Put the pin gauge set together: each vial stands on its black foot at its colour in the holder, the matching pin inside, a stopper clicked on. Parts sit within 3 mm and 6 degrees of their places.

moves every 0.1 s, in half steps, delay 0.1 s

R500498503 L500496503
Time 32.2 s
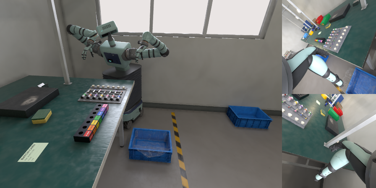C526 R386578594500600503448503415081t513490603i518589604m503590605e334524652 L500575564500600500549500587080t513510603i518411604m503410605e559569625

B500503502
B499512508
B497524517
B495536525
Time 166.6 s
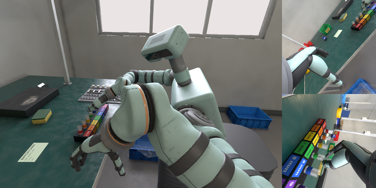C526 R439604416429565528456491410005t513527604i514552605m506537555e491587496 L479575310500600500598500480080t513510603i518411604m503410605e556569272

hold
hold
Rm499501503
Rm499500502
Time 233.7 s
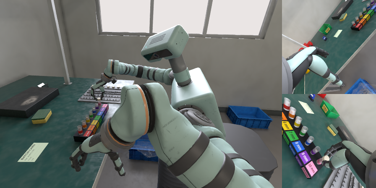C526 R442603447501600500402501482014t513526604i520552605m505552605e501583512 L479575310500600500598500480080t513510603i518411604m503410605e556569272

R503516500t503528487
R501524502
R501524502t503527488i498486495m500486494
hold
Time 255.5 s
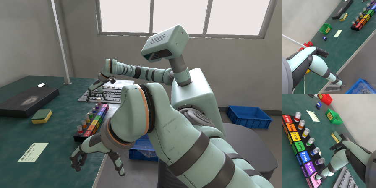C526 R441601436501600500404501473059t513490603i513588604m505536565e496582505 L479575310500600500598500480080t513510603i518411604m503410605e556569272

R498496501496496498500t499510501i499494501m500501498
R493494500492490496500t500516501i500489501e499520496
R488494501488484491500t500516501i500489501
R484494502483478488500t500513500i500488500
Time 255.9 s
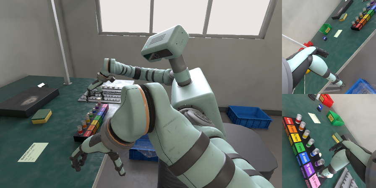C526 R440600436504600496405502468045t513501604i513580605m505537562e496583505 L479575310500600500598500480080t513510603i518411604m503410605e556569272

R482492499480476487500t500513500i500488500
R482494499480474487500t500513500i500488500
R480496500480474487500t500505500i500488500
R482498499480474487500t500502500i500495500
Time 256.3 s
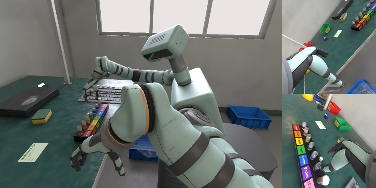C526 R435599436516597484414506450024t513515604i513566605m505537562e495587503 L479575310500600500598500480080t513510603i518411604m503410605e556569272

R482500499480476487500t500501500i500495500
R482502499480476487500t500503500i500497500
R483506498482474486500t500504500
R483508498482474486500i500496499
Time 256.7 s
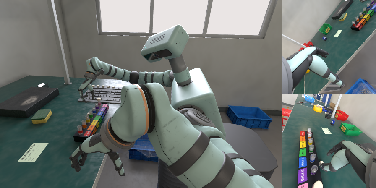C526 R431600435533591473428506431018t513518605i513560605m505537562e491589495 L479575310500600500598500480080t513510603i518411604m503410605e556569272

R484514495482476486500t500501500i500499500
R485524494482476489500t500503499i500496499
R491530494483478490500t499500500i500501500
R496536495488482491500t499500500
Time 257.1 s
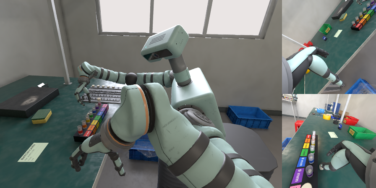C526 R428604433545584469441502419014t513520604i513557605m505537562e488589487 L479575310500600500598500480080t513510603i518411604m503410605e556569272

R500534497494488495500
R503526498496496498500t500499500
R506516498
R506508501500500500500
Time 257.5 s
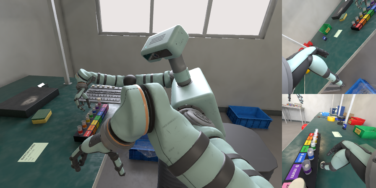C526 R427612432551580468447500415016t512520604i513559605m505537562e486590480 L479575310500600500598500480080t513510603i518411604m503410605e556569272

R504504502
hold
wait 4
R506496501
hold
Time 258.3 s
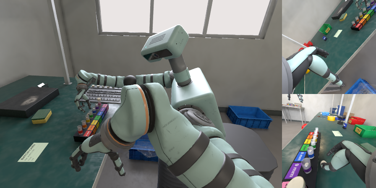C526 R427613432551580468447500415016t512519604i513559605m505537562e486591480 L479575310500600500598500480080t513510603i518411604m503410605e556569272

hold
hold
R508510501
R512524499
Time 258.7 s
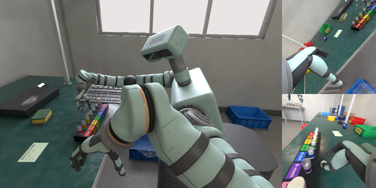C526 R428613432551580468447500415016t512519604i513559605m505537562e487591480 L479575310500600500598500480080t513510603i518411604m503410605e556569272

R509528498
R507524500
R507516500
R506508501
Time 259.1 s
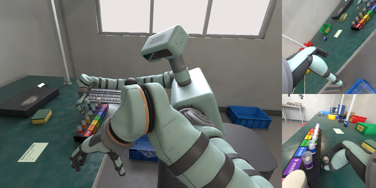C526 R429619431551580468447500415016t512519604i513559605m505537562e488596481 L479575310500600500598500480080t513510603i518411604m503410605e556569272

R503502500
R503498500
Rt500501500
hold
Rt500503500i499499500
Rt500505500i499497500
Ri500497500
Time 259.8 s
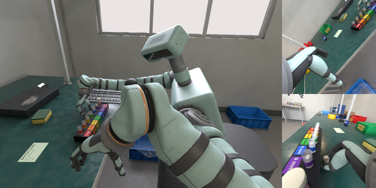C526 R429620431551580468447500415016t513520604i513559605m505537562e488597481 L479575310500600500598500480080t513510603i518411604m503410605e556569272

Rt500504500i500496500
Rt500504500i500496500
Rt500504500
Rt500502500i501498500
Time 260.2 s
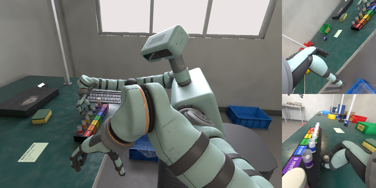C526 R429620431551580468447500415009t513524605i512556605m505537562e488597481 L479575310500600500598500480080t513510603i518411604m503410605e556569272

Rt500506498i501494498m500500498
Rt501511496i502488496m500500497
Rt501512496i502488496
Rt501513496i502488496m500500497
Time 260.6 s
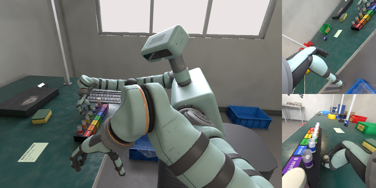C526 R429620431551580468447500415007t513526604i513554605m505537560e488597481 L479575310500600500598500480080t513510603i518411604m503410605e556569272

hold
Rm500500497
hold
R504494502
R501480502m500500498
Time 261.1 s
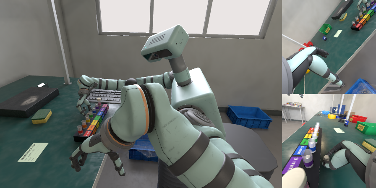C526 R429620431551580468447500415007t513526604i514554605m505537557e488597481 L479575310500600500598500480080t513510603i518411604m503410605e556569272

R495466504504502502500
R487462510520512510500
R480464517536522518500i501488497m500500498
R478474521544528522500
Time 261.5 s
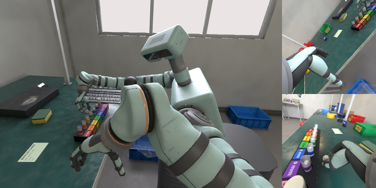C526 R427615432547583472444504417007t513526604i514554605m505537555e487593482 L479575310500600500598500480080t513510603i518411604m503410605e556569272

R476480521545528524500
R476486521545528524500
R474490519546528525500
R474492519546530525500
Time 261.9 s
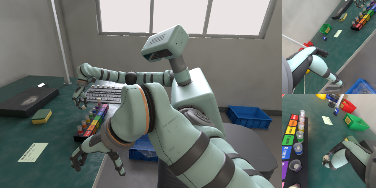C526 R420612437529596495426519435007t513526604i513554605m505537553e487586486 L479575310500600500598500480080t513510603i518411604m503410605e556569272

R474492519545530524500
R474494519545528524500
R474498519547528523500
R474500519547528523500
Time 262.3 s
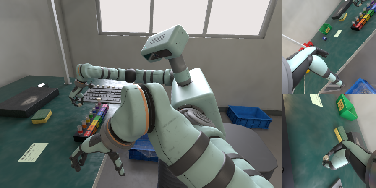C526 R413611443513596524410522461007t513526604i513554605m505537553e486581484 L479575310500600500598500480080t513510603i518411604m503410605e556569272

R474500519548528524500
R474504519546528525500
R474508519545528524500
R474514519544528522500
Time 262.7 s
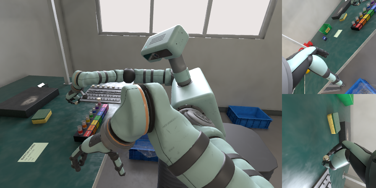C526 R407611448506583555402514489007t513526604i513554605m505537553e484578474 L479575310500600500598500480080t513510603i518411604m503410605e556569272

R478516517540524520500
R487518512528516514500
R498518507515508506500
R504510505
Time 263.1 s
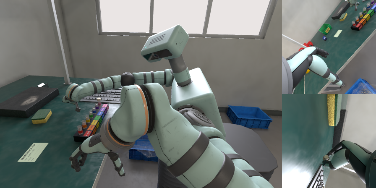C526 R401614452507566575400501509007t513526604i513554605m505537553e483580459 L479575309500600500598500480080t513510603i518411604m503410605e556569272

R505502504
hold
hold
hold
hold
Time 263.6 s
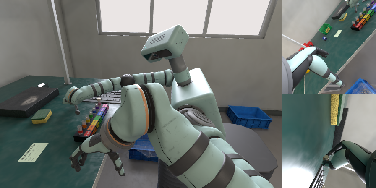C526 R401616452508564576401500510007t513526604i513554605m505537553e484581457 L479575310500600500598500480080t513510603i518411604m503410605e556569272

R506504501
R504510502
R504510502
R505508504
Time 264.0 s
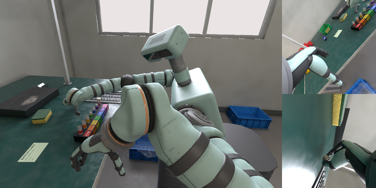C526 R401618452508564576400500510007t513526604i513554605m505537553e484582456 L479575310500600500598500480080t513510603i518411604m503410605e556569272

R505506504
R505504504
R506500501
hold
